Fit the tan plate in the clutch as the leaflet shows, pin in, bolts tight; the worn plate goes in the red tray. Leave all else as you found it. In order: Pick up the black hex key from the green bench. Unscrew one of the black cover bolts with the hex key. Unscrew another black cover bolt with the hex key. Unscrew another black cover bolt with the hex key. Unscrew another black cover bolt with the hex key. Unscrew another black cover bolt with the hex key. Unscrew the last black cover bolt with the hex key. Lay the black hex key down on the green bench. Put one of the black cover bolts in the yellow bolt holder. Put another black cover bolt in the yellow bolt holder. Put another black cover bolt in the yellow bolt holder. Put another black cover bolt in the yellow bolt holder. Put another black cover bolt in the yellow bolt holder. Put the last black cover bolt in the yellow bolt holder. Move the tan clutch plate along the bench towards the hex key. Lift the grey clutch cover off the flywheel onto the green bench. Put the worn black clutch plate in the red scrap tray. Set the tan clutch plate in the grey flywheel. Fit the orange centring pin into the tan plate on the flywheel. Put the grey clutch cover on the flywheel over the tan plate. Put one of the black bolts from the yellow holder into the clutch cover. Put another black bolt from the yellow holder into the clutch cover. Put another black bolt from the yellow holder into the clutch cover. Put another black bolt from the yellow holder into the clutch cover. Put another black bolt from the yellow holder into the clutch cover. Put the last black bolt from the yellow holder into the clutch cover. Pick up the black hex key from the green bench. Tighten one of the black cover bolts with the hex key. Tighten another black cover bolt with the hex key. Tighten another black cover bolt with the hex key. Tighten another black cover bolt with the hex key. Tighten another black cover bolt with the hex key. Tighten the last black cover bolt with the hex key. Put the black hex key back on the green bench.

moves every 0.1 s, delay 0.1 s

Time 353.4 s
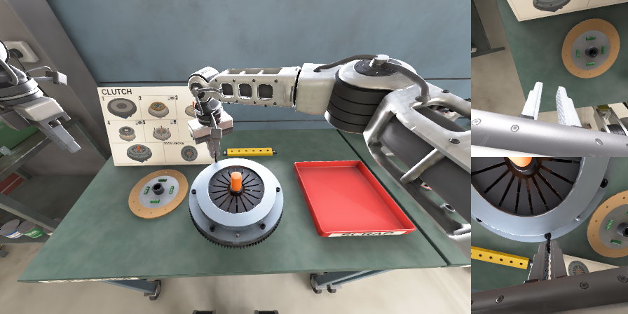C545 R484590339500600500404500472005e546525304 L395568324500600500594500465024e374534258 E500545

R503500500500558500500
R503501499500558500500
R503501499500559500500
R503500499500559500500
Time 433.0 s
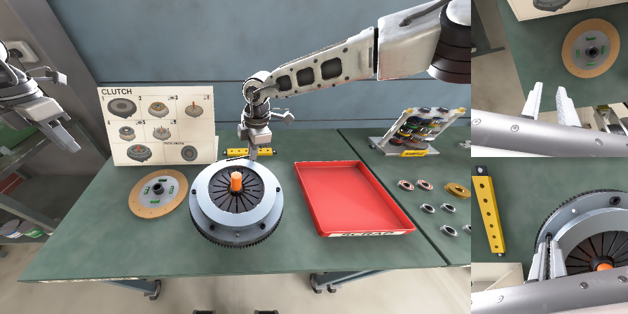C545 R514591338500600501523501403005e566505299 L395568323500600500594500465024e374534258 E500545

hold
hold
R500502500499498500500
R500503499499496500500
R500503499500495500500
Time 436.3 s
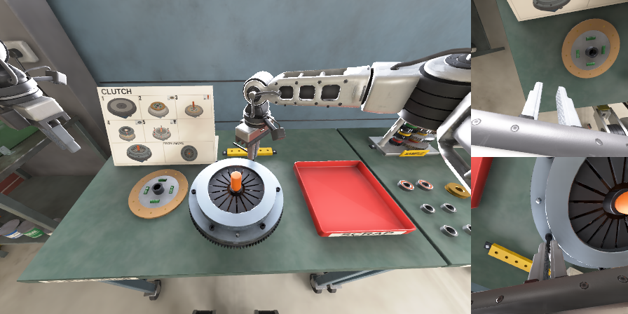C545 R514592340500600500432501427005e574523301 L395568323500600500594500465024e374534258 E500545

R500495500500512500500
R502498501500533500500
R503499502500551500500
R503500502500557500500
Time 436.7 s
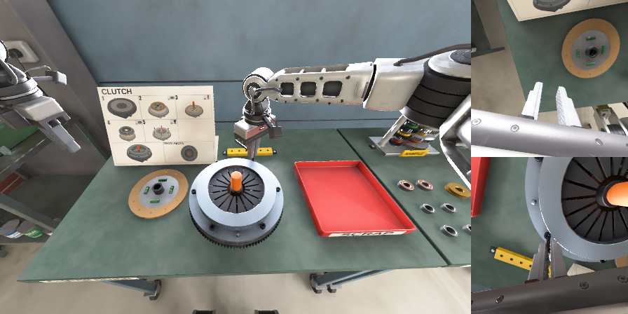C545 R514590340500600500411500454005e574522301 L395568324500600500594500465024e374534258 E500545

R503500501500558500500e501494499
R503500500500559500500
R503500499500559500500
R503501498500558500500
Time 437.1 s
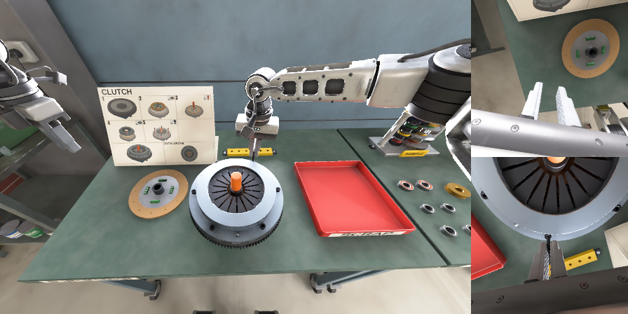C545 R516590340500600500408500540005e574520301 L395568324500600500594500465024e374535258 E500545

R502500498500558500500e501492498
R502500498500558500500
R501500497500559500500
R501500497500559500500
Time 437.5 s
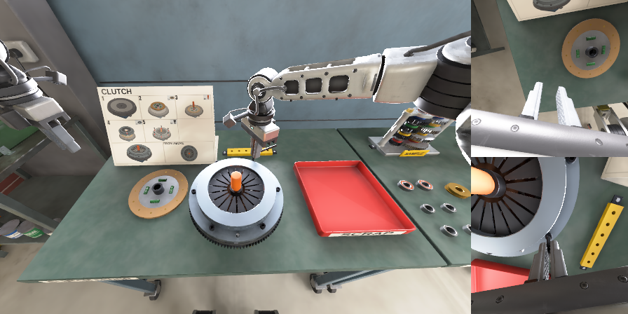C545 R517590339500600500472500596005e575517300 L395568323500600500594500465024e374534258 E500545

R500501497500558500500
R499501497500558500500e497491499
R498500497500559500500
R498500497500559500500
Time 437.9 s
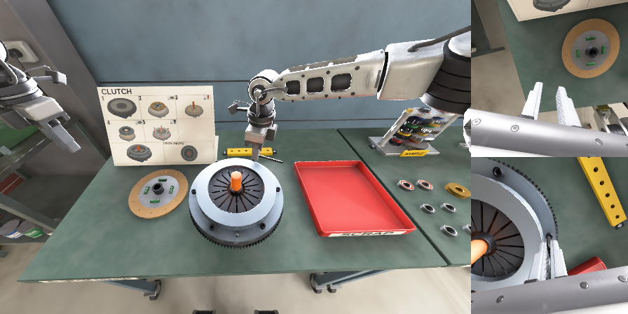C545 R517591338500600500547500588005e574515300 L395568324500600500594500465024e374534258 E500545

R498500498500558500500
R497500499500558500500
R497500499499559500500e491489499
R497500500499559500500
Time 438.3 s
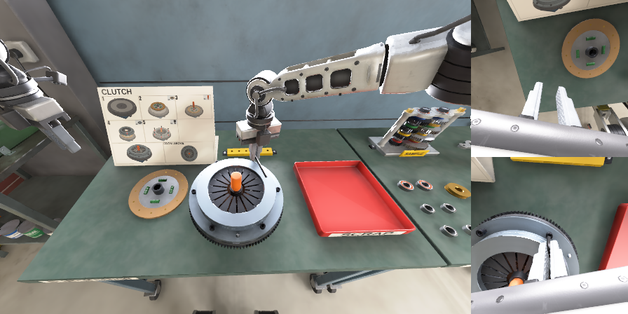C545 R515591337500600500600500508005e572510300 L395568324500600500594500465024e374535258 E500545

R497500501500558499500
R498501502500558499500
R498501502500558500500
R498500502500559500500
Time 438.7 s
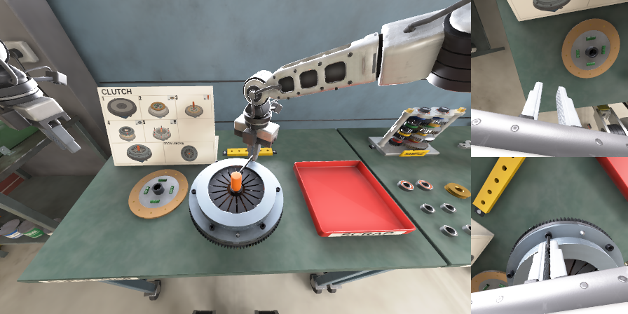C545 R514591337500600500570500428005e568507299 L395568324500600500594500465024e374534258 E500545

R499500502500550500500
R499500502500527500500
hold
hold
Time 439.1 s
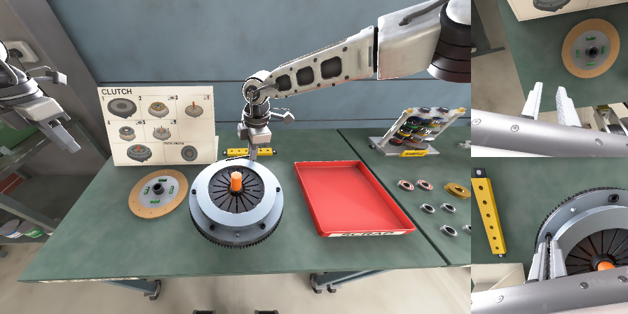C545 R514591338500600500519500402005e566505299 L395568324500600500594500465024e374534258 E500545

hold
R501500499500499500500
R501502499500497500500
R500503500500495500500
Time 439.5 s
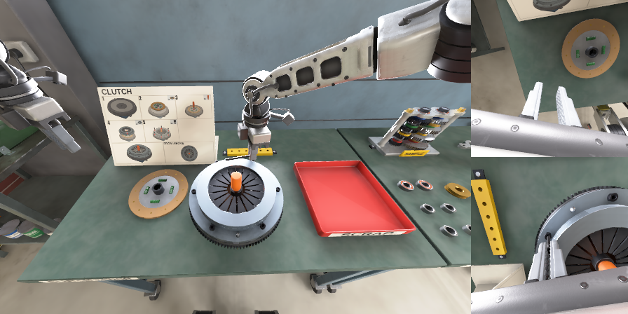C545 R514591338500600500522500402005e566505299 L395568324500600500594500465024e374534258 E500545

R500503500500495500500
R500503500500486500500
R501503499500466500500
R502503498500449500500
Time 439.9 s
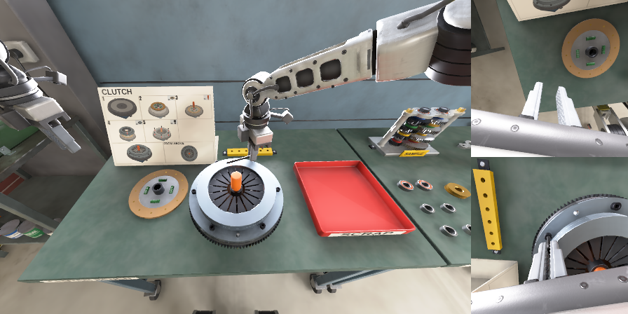C545 R514592338500600500547500412005e567507299 L395568324500600500594500465024e374535258 E500545

R503503497500443500500
R502502498499442500500
R503502498499441500500e507508501
R503502499499441501500
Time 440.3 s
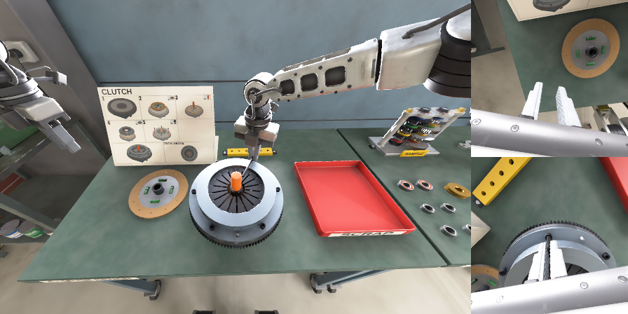C545 R515592337501600500598500478005e570510300 L395568324500600500594500465024e374534258 E500545

R503502500500442501500
R503502500500442500500
R502501501500442500500
R502501502499442500500e502506501
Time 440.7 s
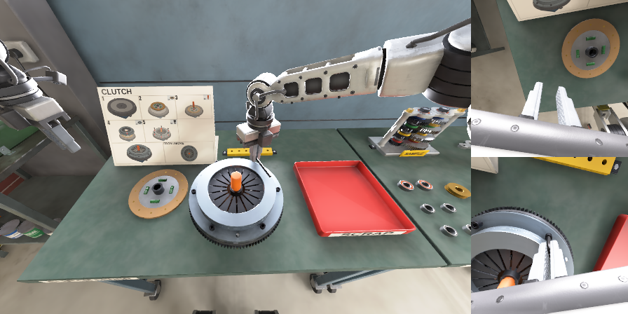C545 R516592337500600500579500561005e574515300 L395568324500600500594500465024e374534258 E500545

R501501502500442500500
R500500502500442500500
R500500503500442500500
R499500503500442501500
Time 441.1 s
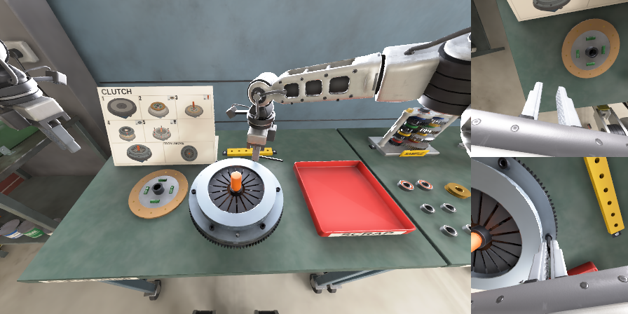C545 R517592338501600500514500599005e574516300 L395568324500600500594500465024e374534258 E500545

R498500502500442501500
R498500502500442500500e499504501
R497500502500442500500
R496500501499442500500
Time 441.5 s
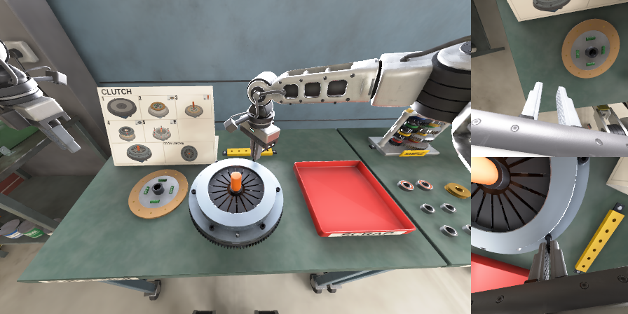C545 R516592340500600501426500567005e575520301 L395568324500600500594500465024e374534258 E500545

R496500501499442500500
R496500500500442501500
R496500499500442501500e500502500
R496500498500442501500
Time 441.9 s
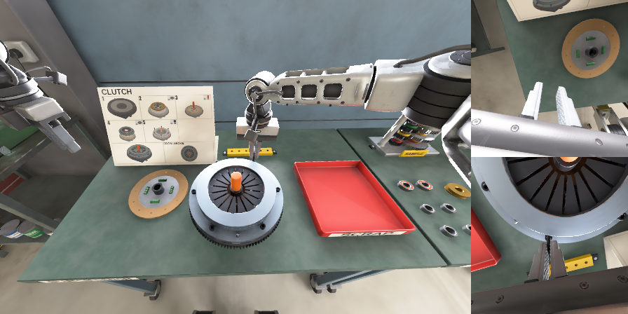C545 R515592340500600500401500486005e574522301 L395568323500600500594500465024e374534258 E500545

R496500498500442500500
R497499498499451500500
R498497498499475500500
R499495499
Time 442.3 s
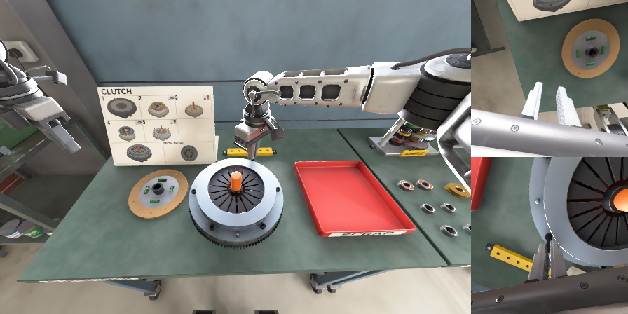C545 R514592340500600500430500428005e574523301 L395568323500600500594500465024e374534258 E500545

R499493499500502501500
R501495501500518500500
R502498502500540500500
R503500502500554500500e501495499
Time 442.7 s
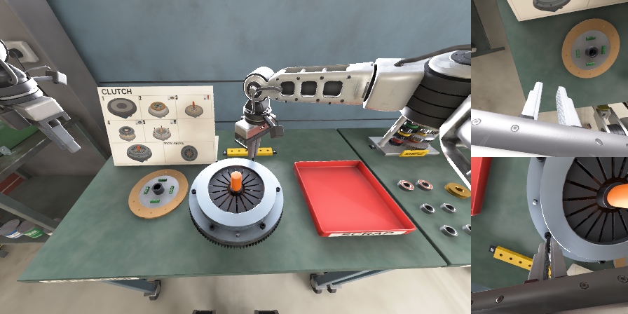C545 R514590340500600500413500451005e574522301 L395568324500600500594500465024e374534258 E500545

R503500501500558500500
R503500500500558500500
R503501499500558500500e501494499
R503501499500559500500
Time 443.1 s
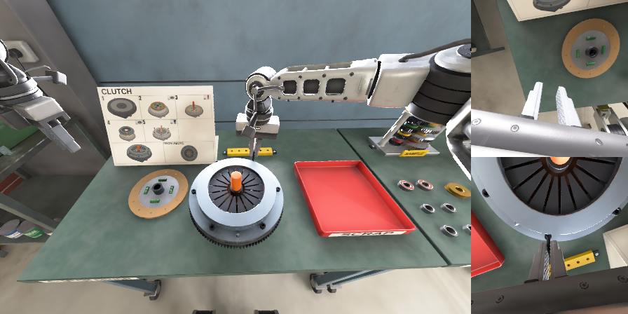C545 R515590340500600500403500525005e574521301 L395568324500600500594500465024e374534258 E500545

R503500499500559500500
R503500498500558500500
R502500497500558500500e500493499
R501500497500559500500
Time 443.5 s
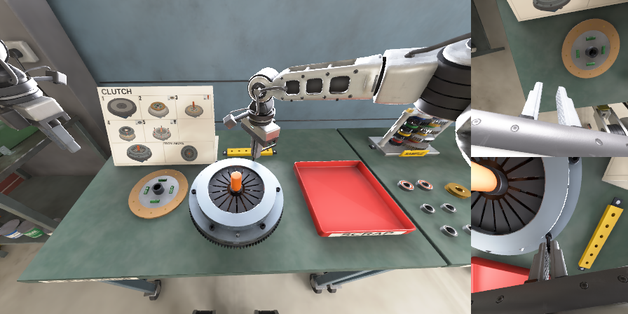C545 R517590339500600500458500591005e575518300 L395568324500600500594500465024e374534258 E500545

R500500497500559500500
R499500497500558500500e497492499
R499500497500558500500
R498500497500558500500
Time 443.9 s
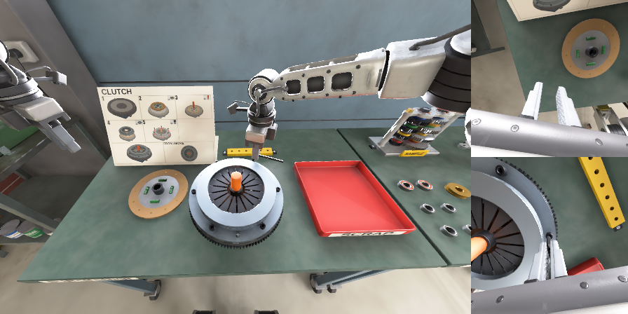C545 R517590338500600501544499590005e575515300 L395568323500600500594500465024e374534258 E500545

R498501498499558500500e494491499
R498500499499559500500
R497500499500559500500
R497500500500558499500
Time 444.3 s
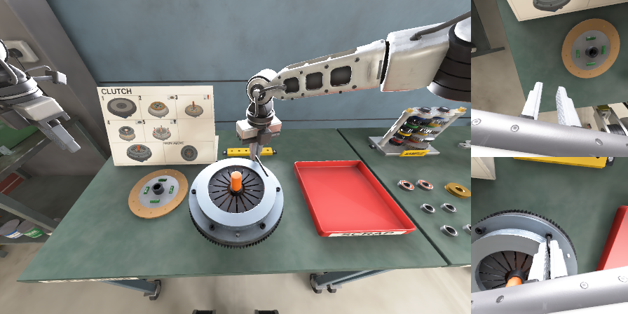C545 R515590337500600500599500512005e572510299 L395568324500600500594500465024e374534258 E500545

R497501500500558499500
R497500501500559500500
R498500501500559500500e491489498
R498500502500558500500
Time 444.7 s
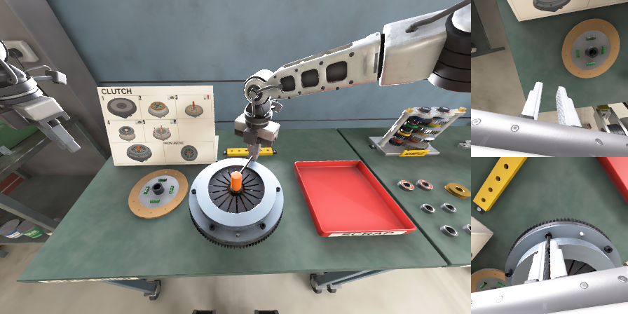C545 R514590337500600500572500431005e568507299 L395568324500600500594500465024e374534258 E500545

R498500503500558500500
R499500502500543500500
R500500501500519500500
hold
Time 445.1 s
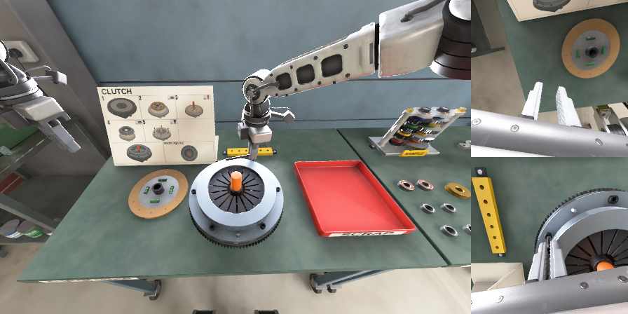C545 R514590338500600500520500402005e565504299 L395568324500600500594500465024e374534258 E500545

hold
hold
R500501500500498500500
R500503500500497500500
R500504500500496500500
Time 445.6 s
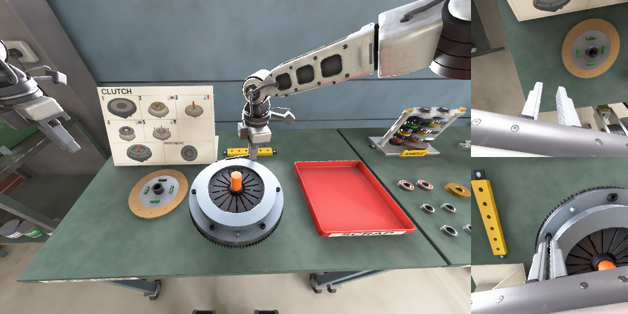C545 R514591338500600500521500402005e565505299 L395568324500600500594500465024e374534258 E500545

R500503500500489500500
R501501498500470500500
R501500497500452500500
R502500497500444500500
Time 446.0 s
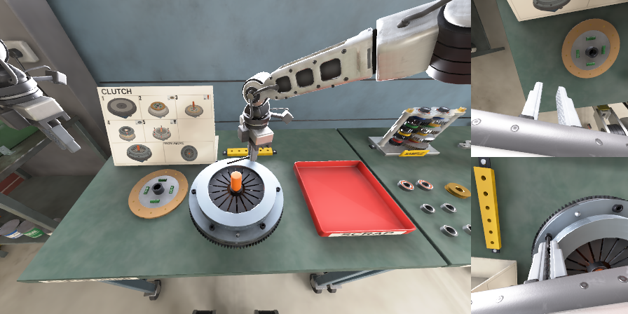C545 R514592338500600500543500410005e566506299 L395568324500600500594500465024e374534258 E500545

R502500498499442500500
R503500499499442500500e507507501
R503500499500442500500
R503500500500442500500
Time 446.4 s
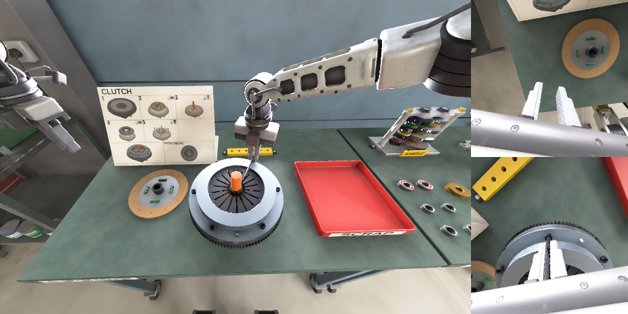C545 R515592337500600500596500473005e570510300 L395568324500600500594500465024e374534258 E500545

R502500500500442500500
R502500501500442501500
R502500502500442501500
R501500502499442500500e502506501
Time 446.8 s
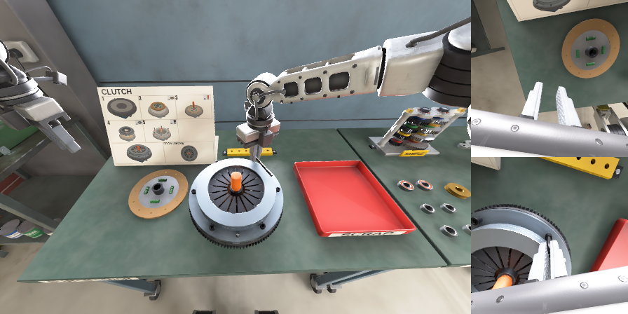C545 R516592337500600500575500566005e574515300 L395568324500600500594500465024e374534258 E500545

R500500503500442500500
R500500503500442500500
R499500503500442501500
R498500503500442501500
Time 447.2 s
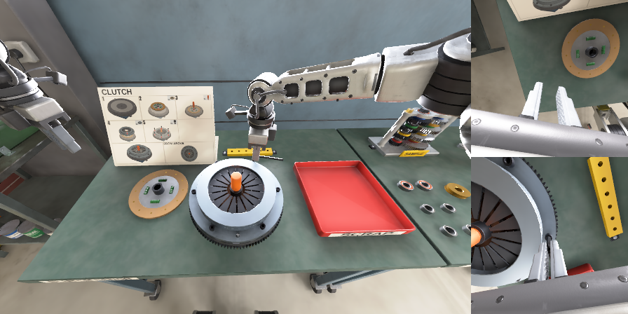C545 R517592339501600500498500600005e575518301 L395568324500600500594500465024e374535258 E500545

R498500502500442501500e499504501
R497500502500442501500
R496500501500442500500
R496500501500442500500
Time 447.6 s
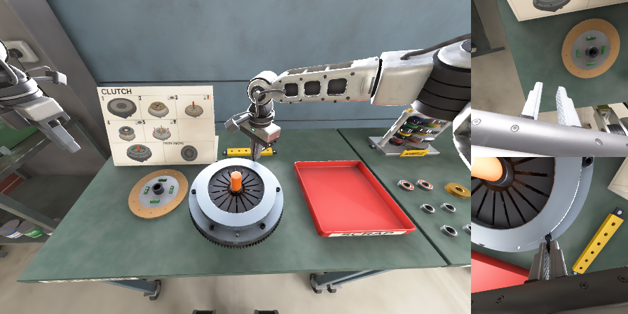C545 R516592340500600500422500562005e574520301 L395568323500600500594500465024e374534258 E500545

R496500500500442501500
R496500499500442501500
R496500499500442500500e498503501
R496500498500442500500e498502501
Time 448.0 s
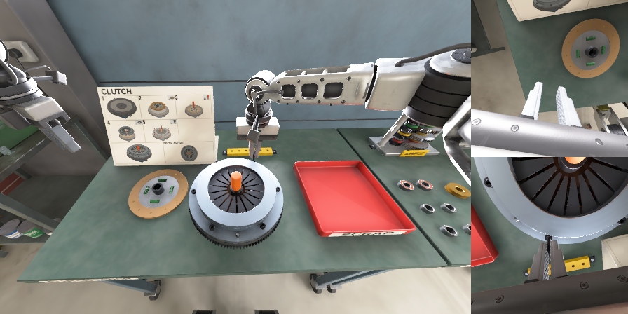C545 R515592340500600501402500480005e574522301 L395568324500600500594500465024e374534258 E500545

R497499498499448500500e500503500
R498497498499470501500
R499495499
R499493499500501500500
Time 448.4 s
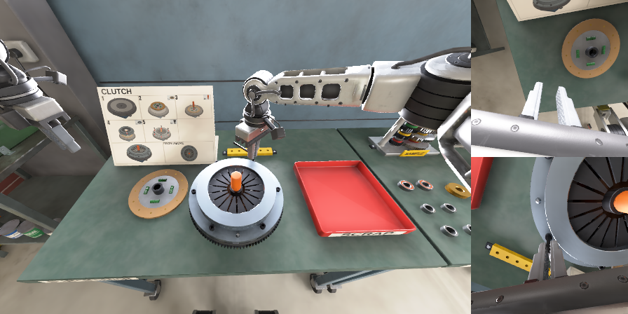C545 R514591340500600500430500428005e574523301 L395568323500600500594500465024e374534258 E500545

R501495501500514500500
R502498502500535500500
R503500502500552500500e500493499
R503500501500558500500
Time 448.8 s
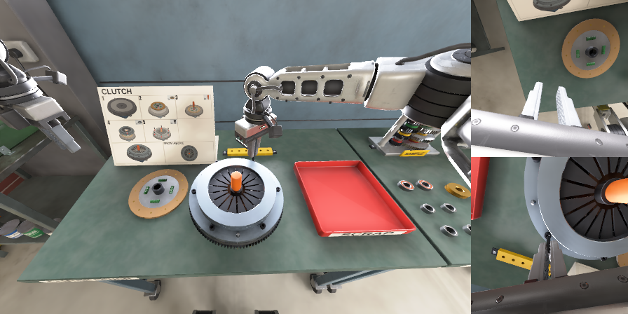C545 R515589340500600500409500458005e574521301 L395568324500600500594500465024e374534258 E500545

R503500500500558500500
R503501500500558500500
R503500499500559500500
R503500498500559500500
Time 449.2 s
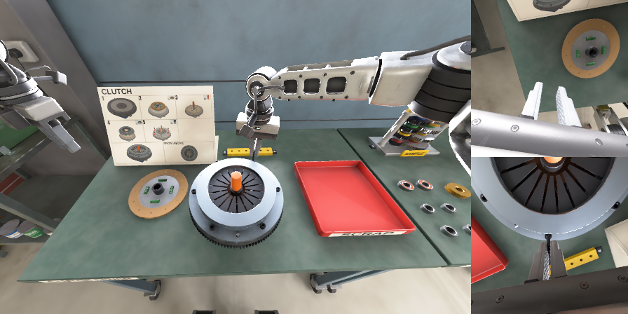C545 R516590340500600500405500533005e574520301 L395568324500600500594500465024e374534258 E500545

R502500498500558500500e500493499
R502500498500558500500
R501500497500558500500
R501501497499559500500e498493499
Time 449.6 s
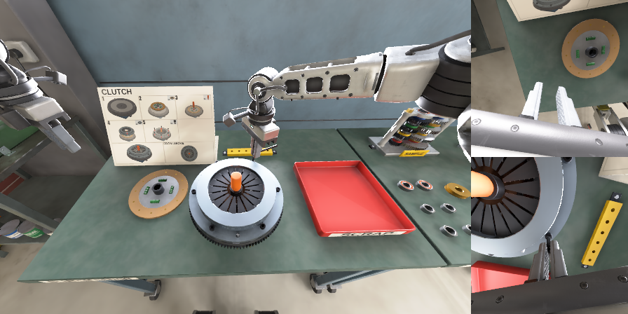C545 R517590339500600501476500597005e575517300 L395568324500600500594500465024e374535258 E500545

R500500497499559500500
R499500497500558500500
R498501497500558499500
R498500498500559499500e494490499
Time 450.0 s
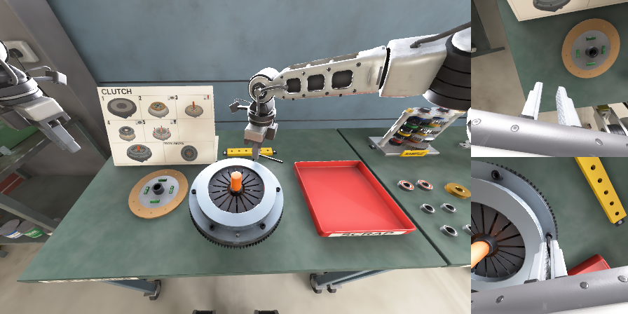C545 R517590338500600500560500580005e574514300 L395568324500600500594500465024e374534258 E500545

R498500498500559500500
R497500499500558500500
R497500500500558500500
R497500500500559500500e491488498
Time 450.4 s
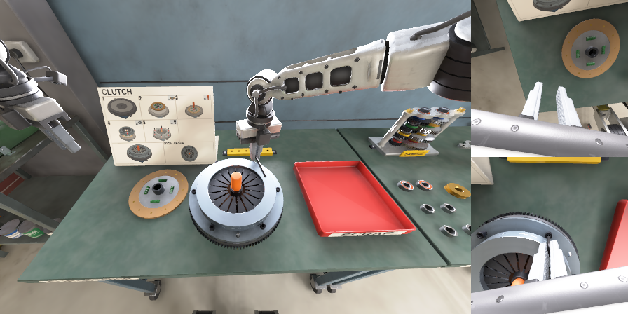C545 R515590337500600500600500505005e571510300 L395568324500600500594500465024e374534258 E500545

R497500500500559500500
R497500501500558499500
R498500502500558500500
R499501503500558500500
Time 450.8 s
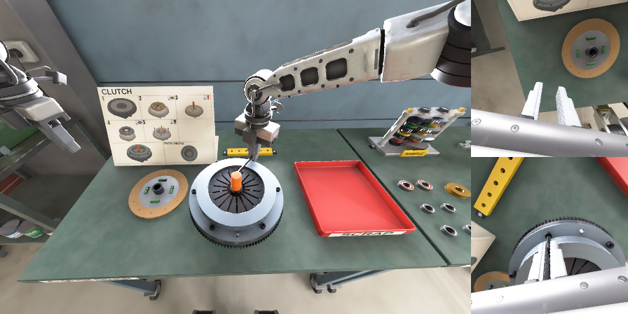C545 R514590337500600500567500426005e567505299 L395568324500600500594500465024e374534258 E500545

R499500502500547500500e497501501
R499500501500524500500
R500500501500507500500
hold
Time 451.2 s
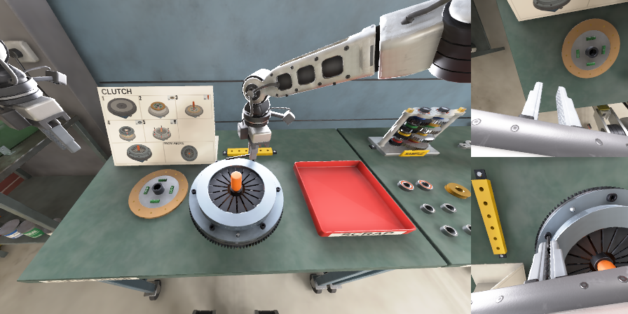C545 R514590338500600500519500402005e566505299 L395568324500600500594500465024e374534258 E500545

hold
R500501499500499500500
R500503499500497500500
R500504500499496500500
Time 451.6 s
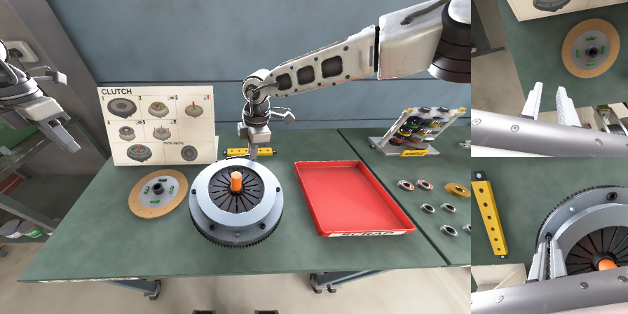C545 R514591338500600500520500402005e566505299 L395568324500600500594500465024e374534258 E500545

R500503500499495500500
R500503499500484500500
R501503498500463500500
R502503498500448501500
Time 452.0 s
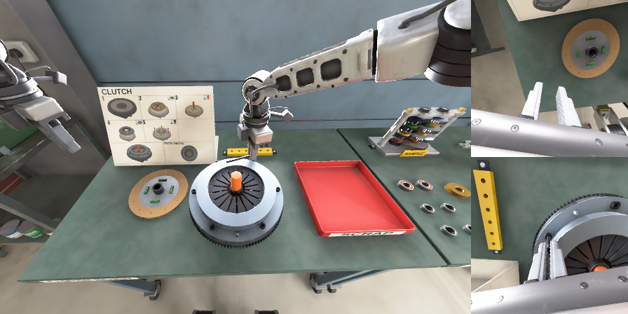C545 R514591338500600500538500408005e566506299 L395568324500600500594500465024e374534258 E500545

R503503497500442501500
R500500500500507500500
R499500501
hold
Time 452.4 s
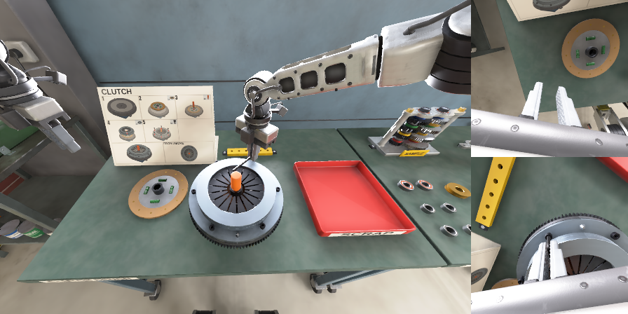C545 R514591338500600500560500420005e568508300 L395568323500600500594500465024e374534258 E500545

hold
R500500500500500500500
R500500500
hold
R500498500
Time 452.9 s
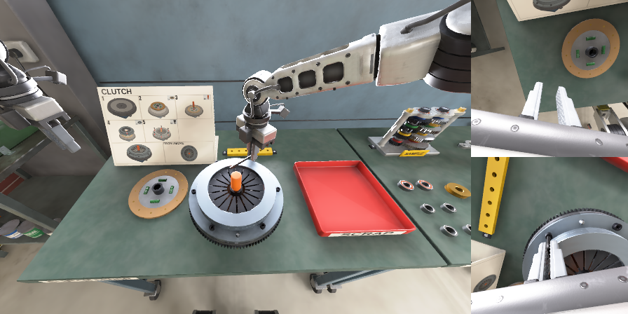C545 R514591338500600500559500419005e568508300 L395568324500600500594500465024e374534258 E500545

R501495500500501500500
R500496500500511500500
R500499501500523500500
R499502501500529500500
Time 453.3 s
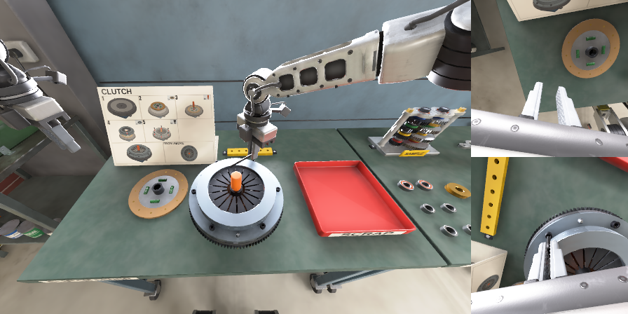C545 R514590338500600500549500413005e568507299 L395568324500600500594500465024e374534258 E500545

R499502501500528500500
R500501501499518500500
R500500501500507500500
hold
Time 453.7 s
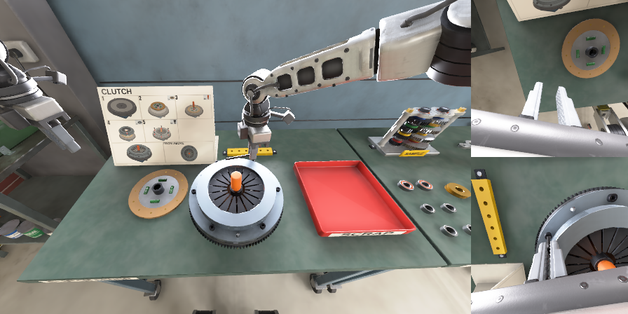C545 R514590338500600500519500402005e567506299 L395568324500600500594500465024e374534258 E500545

hold
R500501499500497500500
R500503499500495500500
R500504500500495500500
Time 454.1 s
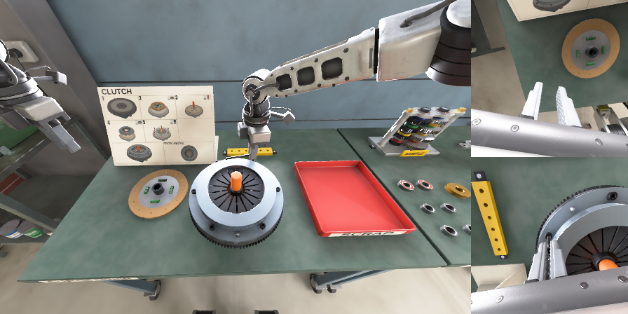C545 R514591338500600500521500402005e567507299 L395568324500600500594500465024e374534258 E500545

R500503500499495500500
hold
R500500499500499501500
hold
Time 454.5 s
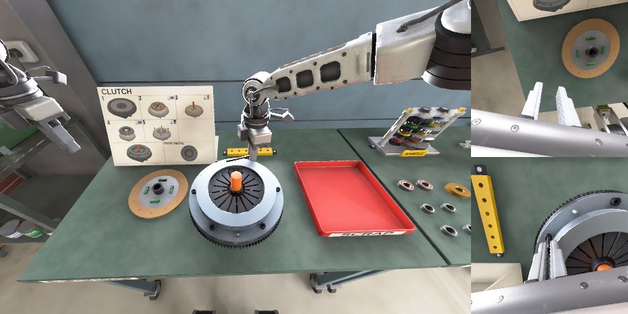C545 R514592338500600500526500403005e567507299 L395568324500600500594500465024e374534258 E500545

hold
R500500498500475500500
R501500497500451500500e504505501
R502500497499443500500
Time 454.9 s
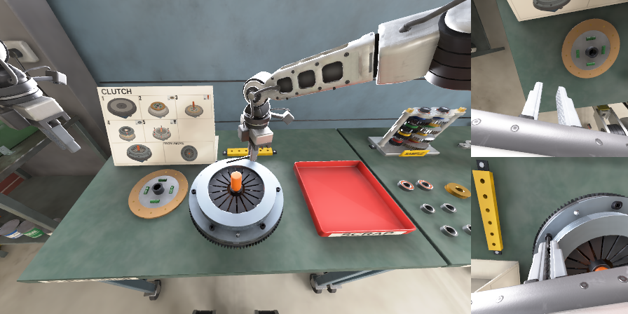C545 R514592338500600500550500413005e568508299 L395568324500600500594500465024e374535258 E500545

R502500498499442500500
R503500498500442500500
R503500499500442500500
R503500500500441500500
